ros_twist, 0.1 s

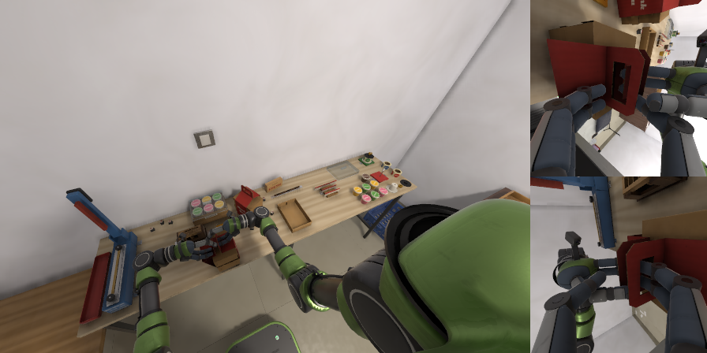R 527 39 1014, 0 88 -48, 0 -48 -88, 42, tips 0 -26 146, 12 32 146, -12 33 146. L 506 54 990, 0 -81 -58, 0 -58 81, 36, tips 0 27 146, 12 -26 147, -12 -26 147. Base. Camera 107 -32 1762, 65 -28 -70, -39 -92 0

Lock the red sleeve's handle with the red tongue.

right_twist: {linear: {x: 0.000, y: 0.006, z: 0.012}, angular: {x: 0.20, y: -0.02, z: 0.00}}
right_gripper: {position: 0.054}
right_thumb: {thumb_x: 0.000, thumb_y: -0.015, thumb_z: 0.001}
right_index: {index_x: 0.000, index_y: 0.014, index_z: 0.003}
right_middle: {middle_x: 0.000, middle_y: 0.018, middle_z: -0.001}
left_twist: {linear: {x: 0.000, y: 0.000, z: 0.000}, angular: {x: 0.00, y: 0.00, z: 0.00}}
left_gripper: {position: 0.043}
left_thumb: {thumb_x: 0.000, thumb_y: 0.000, thumb_z: 0.000}
left_index: {index_x: 0.000, index_y: 0.000, index_z: 0.000}
left_middle: {middle_x: 0.000, middle_y: 0.000, middle_z: 0.000}
cmd_vel: {linear: {x: 0.000, y: 0.000}, angular: {z: 0.00}}
